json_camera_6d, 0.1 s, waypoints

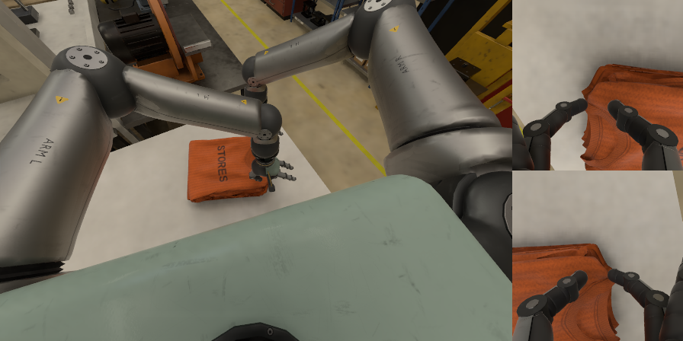R 6 -166 769, 3 37 93, 99 -13 2, 23, tips 0 -21 145, 23 98 133, 0 20 147, -23 103 129. L 36 29 651, 6 43 90, -99 13 0, 23, tips 0 21 145, 23 -102 129, 0 -20 146, -23 -102 129. Base. Camera 736, 0 -44 -90
{"right": {"position": [0.006, -0.166, 0.769], "rotation": [-0.125, -0.921, 0.370, 0.992, -0.126, 0.023], "gripper": 0.023, "thumb": [0.000, -0.021, 0.145], "index": [0.023, 0.098, 0.133], "middle": [0.000, 0.020, 0.147], "ring": [-0.023, 0.103, 0.129]}, "left": {"position": [0.036, 0.029, 0.651], "rotation": [0.123, 0.894, -0.431, -0.991, 0.135, -0.003], "gripper": 0.023, "thumb": [0.000, 0.021, 0.145], "index": [0.023, -0.102, 0.129], "middle": [0.000, -0.020, 0.146], "ring": [-0.023, -0.102, 0.129]}, "base": [0.000, 0.000, 0.000]}

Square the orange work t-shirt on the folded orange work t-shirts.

{"right": {"position": [0.006, -0.178, 0.747], "rotation": [-0.124, -0.922, 0.366, 0.992, -0.121, 0.030], "gripper": 0.023, "thumb": [0.000, -0.021, 0.145], "index": [0.023, 0.103, 0.128], "middle": [0.000, 0.020, 0.147], "ring": [-0.023, 0.102, 0.129]}, "left": {"position": [-0.004, 0.020, 0.611], "rotation": [0.122, 0.895, -0.430, -0.992, 0.127, -0.018], "gripper": 0.023, "thumb": [0.000, 0.021, 0.145], "index": [0.023, -0.102, 0.130], "middle": [0.000, -0.019, 0.146], "ring": [-0.023, -0.103, 0.129]}, "base": [0.000, 0.001, 0.001]}
